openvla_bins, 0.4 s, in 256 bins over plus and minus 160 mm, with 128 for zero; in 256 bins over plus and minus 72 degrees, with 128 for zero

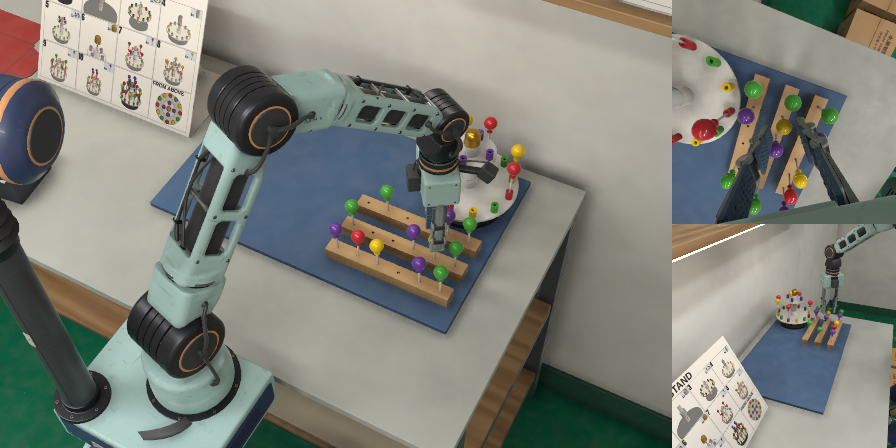R 174 11 1636, 5 62 78, 8 78 -62, 39. Base. Camera 1421, -6 -62 -78

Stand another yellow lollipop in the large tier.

129 133 135 128 128 128 73 128 128 128
